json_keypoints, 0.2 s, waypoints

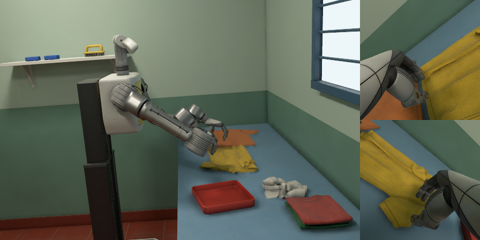R 452 5 893, 0 0 -100, 100 0 0, 42, tips 14 22 134, 25 80 136, 7 80 136, -12 81 131. L 561 299 872, 19 0 -98, -98 0 -19, 30, tips 15 -28 133, 24 -73 135, 7 -76 135, -11 -77 131. Base. Camera 336 -1795 1482, -1 98 -22, 100 -1 -7
{"right": {"points": [451.5, 5.2, 1013.2, 420.7, 5.3, 893.1, 482.5, 5.0, 893.2], "thumb": [13.9, 21.8, 133.8], "index": [24.8, 79.6, 135.7], "middle": [6.6, 80.0, 135.5], "ring": [-11.7, 80.5, 131.3]}, "left": {"points": [537.6, 298.4, 990.1, 536.1, 298.6, 867.5, 585.1, 298.8, 877.1], "thumb": [15.0, -28.5, 133.4], "index": [24.5, -73.4, 134.8], "middle": [6.6, -76.0, 135.0], "ring": [-11.5, -77.3, 131.4]}, "base": [0.0, 0.0, 0.000]}

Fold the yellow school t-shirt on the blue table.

{"right": {"points": [443.0, 5.7, 1007.3, 412.8, 5.7, 887.2, 474.5, 5.5, 887.5], "thumb": [14.0, 21.7, 133.8], "index": [24.8, 79.1, 135.6], "middle": [6.6, 79.5, 135.5], "ring": [-11.6, 80.0, 131.2]}, "left": {"points": [525.1, 298.1, 997.8, 511.3, 298.3, 875.4, 567.1, 298.5, 882.0], "thumb": [14.5, -24.5, 133.7], "index": [25.0, -76.8, 135.4], "middle": [6.6, -76.7, 135.1], "ring": [-11.5, -78.1, 131.5]}}
